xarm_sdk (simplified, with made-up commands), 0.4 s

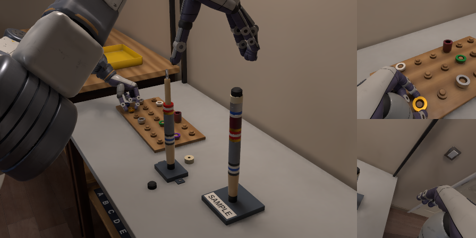R 556 -188 1226, 0 0 -100, 100 0 0, 96, tips 15 -12 123, 21 106 124, 4 106 125, -13 107 122, -28 104 102. L 463 638 775, 6 -49 -87, -99 -12 0, 12, tips 15 -27 124, 15 -65 125, 7 -44 73, -10 -40 65, -21 -39 58. Base. Camera 386 -806 1424, 16 88 -44, 98 -19 -3
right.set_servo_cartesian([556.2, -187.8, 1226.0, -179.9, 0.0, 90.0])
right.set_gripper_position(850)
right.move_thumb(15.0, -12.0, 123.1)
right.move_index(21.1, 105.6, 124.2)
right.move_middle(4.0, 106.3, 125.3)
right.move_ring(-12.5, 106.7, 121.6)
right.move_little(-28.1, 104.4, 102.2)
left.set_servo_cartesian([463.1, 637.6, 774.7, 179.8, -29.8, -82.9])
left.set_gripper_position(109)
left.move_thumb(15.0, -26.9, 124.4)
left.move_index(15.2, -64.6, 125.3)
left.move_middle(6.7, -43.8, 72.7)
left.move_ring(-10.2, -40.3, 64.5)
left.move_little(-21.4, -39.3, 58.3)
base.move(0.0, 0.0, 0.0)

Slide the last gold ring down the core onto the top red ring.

right.set_servo_cartesian([556.0, -188.1, 1226.2, -179.9, -0.1, 90.0])
left.set_servo_cartesian([472.7, 588.5, 834.5, 180.0, -29.8, -80.4])
left.set_gripper_position(0)
left.move_thumb(16.0, -42.9, 120.4)
left.move_index(17.4, -50.7, 120.9)
left.move_middle(6.7, -43.7, 68.9)
left.move_ring(-10.1, -40.2, 60.2)
left.move_little(-20.2, -40.3, 54.8)
base.move(0.0, 0.1, 0.0)
